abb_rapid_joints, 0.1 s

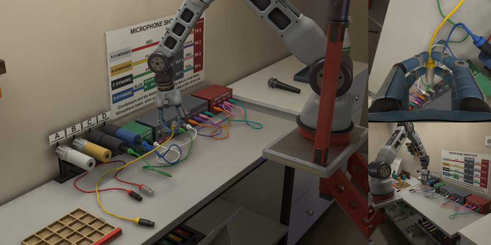R joints -20 42 106 -4 40 -15, 675 164 151, -13 -9 -99, 78 60 -16, 1, tips 19 -7 146, 18 10 146, -18 15 146, -18 -15 146. Torso joints 549. Base. Camera -308 1359 866, 56 -72 -41, -79 -62 0
MoveAbsJ [-19.9,42.1,106.2,-3.6,40.4,-14.7], vmax, fine, tool0;
g_MoveTo 1.3;
Set_thumb [18.7,-6.9,146.2];
Set_index [18.4,10.3,146.0];
Set_middle [-18.4,15.2,146.3];
Set_ring [-18.4,-14.9,146.0];
Set_torso [549.1];
Set_base [0.0,0.0,0.0];

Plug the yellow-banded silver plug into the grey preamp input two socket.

MoveAbsJ [-15.5,43.2,105.5,-11.7,39.4,-35.0], vmax, fine, tool0;
g_MoveTo 0.0;
Set_thumb [18.5,14.3,133.9];
Set_index [18.4,-20.5,127.2];
Set_middle [-18.4,-16.5,128.5];
Set_ring [-18.4,15.4,129.6];
